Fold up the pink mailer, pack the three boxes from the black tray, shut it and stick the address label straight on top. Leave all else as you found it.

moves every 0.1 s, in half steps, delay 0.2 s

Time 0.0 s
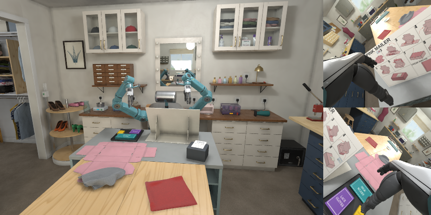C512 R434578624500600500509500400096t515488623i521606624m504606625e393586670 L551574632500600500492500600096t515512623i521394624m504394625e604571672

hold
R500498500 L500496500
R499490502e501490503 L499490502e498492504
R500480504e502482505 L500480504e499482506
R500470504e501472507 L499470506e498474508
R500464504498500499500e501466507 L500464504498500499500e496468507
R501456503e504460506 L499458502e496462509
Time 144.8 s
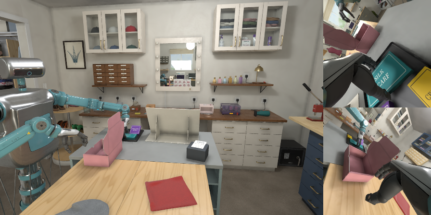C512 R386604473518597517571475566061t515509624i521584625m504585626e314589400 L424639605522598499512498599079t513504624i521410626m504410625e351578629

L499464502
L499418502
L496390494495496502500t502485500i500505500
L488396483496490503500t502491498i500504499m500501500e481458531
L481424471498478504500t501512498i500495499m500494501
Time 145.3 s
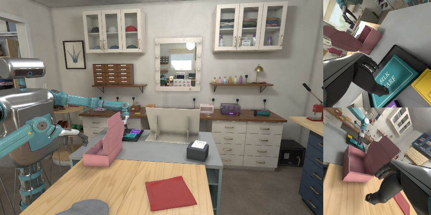C512 R386604473518597517571476567061t515509624i521584625m504585626e314589400 L424631606521598498513499599058t514489626i521415626m504417624e351575631

L486464475496482503500t500508499i500499499m500497501
Lt499509500i500496500m500496501
Lt500504500i500497500m500497500
L500500500500500500500t500503500
hold
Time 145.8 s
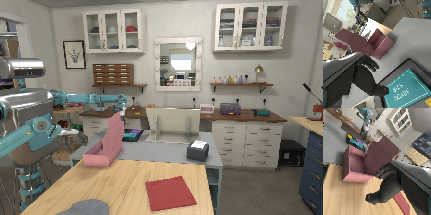C512 R386604473518597517571476566061t515509624i521584625m504585626e314589400 L420615601519598499501501600064t515493625i521414625m504413626e346568638

L495496493500494500500
L489490481499488502500
L480488468498478504500
L473492455496468503500
L467496448496464505500
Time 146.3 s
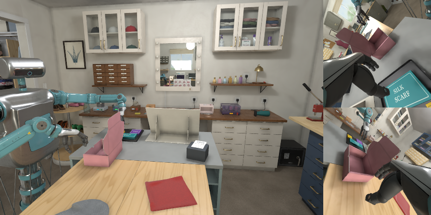C512 R386604473518597517571476567061t515509624i521584625m504585626e314589400 L419614599519598499497501600068t515495625i521412625m504411625e344568639

L465496445496462505500
L466494443496462505500
L467496444496462505500
L471496441496462503500
L475498437498462504500
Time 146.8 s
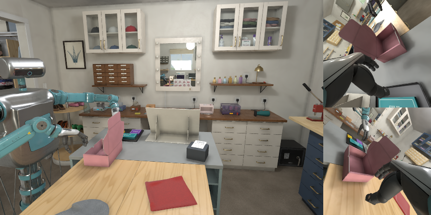C512 R386604473518597517571476566061t515509624i521584625m504585626e314589400 L411612585515599502465503593068t515495625i521412625m504411625e337566644

L481498430499462502500
L487498427502460501500
L491498422502460501500e553512459
L492500420503462499500e560520445
L493500419504462500500e567524432
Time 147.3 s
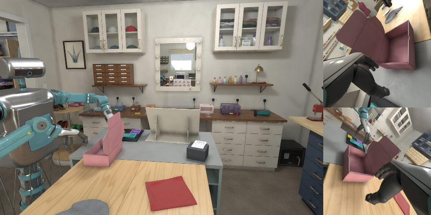C512 R386604473518597517571476567061t515509624i521584625m504585626e314589400 L405611568512599507434502575068t515495625i521412625m504411625e341568641

L493500419504460500500e569524418
L495500420505460498500e567520408
L495498420504462497500e561518398
L495502420503462499500e555514393
L497504420504462500500
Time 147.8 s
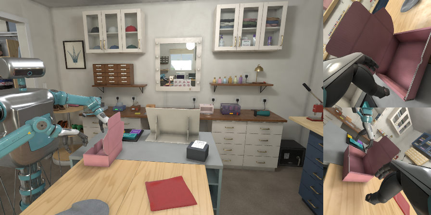C512 R386604473518597516571476567061t515509624i521584625m504585626e314589400 L403611547508599514412500547068t515495625i521412625m504411625e359573622

L501518425505466498500
L504534433505470498500
L503532457503480499500
L502514483
hold
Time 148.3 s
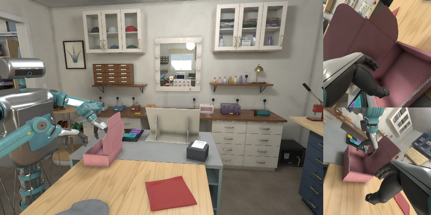C512 R386604473518597516571476566061t515509624i521584625m504585626e315589400 L403615527503598520401500516068t515495625i521412625m504411625e369578594

hold
L504498533497516501500t500502500i500498500m500499500
L504494564496530500500t500507500i500493500m500493500
L503492584496538500500t500512500i500487500m500488500
L501490583496538500500t500512499i500489500m500488500e459478616
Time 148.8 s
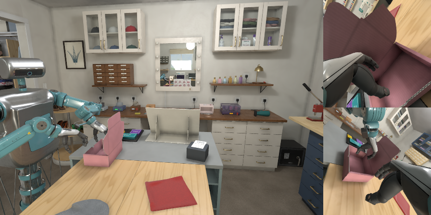C512 R386604473518597517571476566061t515509624i521584625m504585626e314589400 L403617527503598520401500517069t515495625i521411625m504411625e369578594

L501490579495538502500
L504492578496538503500i500499500
L503494580496538503500
L503492580495536502500
L503490580495536502500
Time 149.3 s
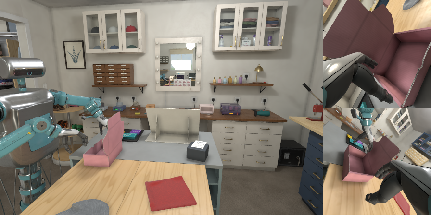C512 R386604473518597517571475566061t515509624i521584625m504585626e314589400 L404614550509599513415501553096t515509624i521398625m504397625e354572629

L503492580496538500500
L507494577496538500500
L509496573497536501500
L515496565500536500500
L518498558501538498500
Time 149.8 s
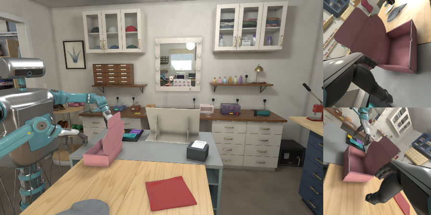C512 R386604473518597517571476566061t515509624i521584625m504585626e314589400 L405612569512599506436503576096t515509624i521398625m504397625e340567642

L521502553502540496500
L524504547502538496500
L525506544504538495500
L526506542504538495500
L526506542504538495500
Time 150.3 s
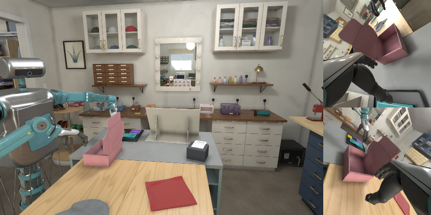C512 R386604473518597517571476566061t515509624i521584625m504585626e314589400 L410612584515599501465504594096t515509624i521398625m504397625e337565645

L527508545504538495500
L528518552504538495500
L528530561504534495500e536504473
L523552567504524497500
L517564564504514497500
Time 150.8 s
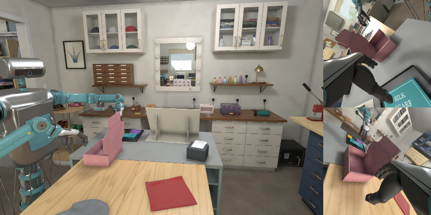C512 R386604473518597517571476566061t515509624i521584625m504585626e314589400 L417614597519598498500502600096t515509624i521398625m504397625e344568639

L507546541503506499500
L502516514
hold
L500500500
L502506501500500500500
